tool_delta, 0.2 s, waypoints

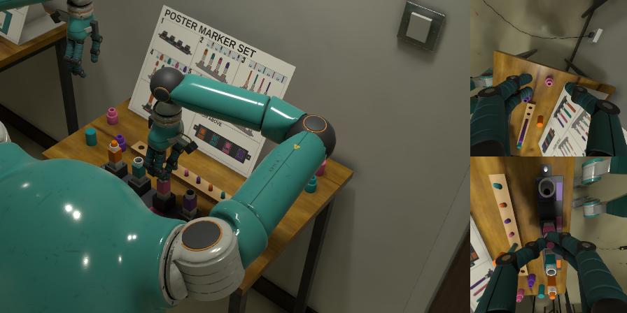R -91 948 977, -4 100 0, -61 -2 -79, 3, tips 0 -11 145, 12 5 146, -12 12 147. L -316 898 1299, 0 100 0, 39 0 92, 51, tips 0 35 145, 12 -33 147, -12 -34 147. Base. Camera 1069, 5 67 74, 100 -7 0

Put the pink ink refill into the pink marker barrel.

R500500501500500500504t500497500i500503500m500503500 L500500500500500500501t500499500i500500500m500500500 B500500500
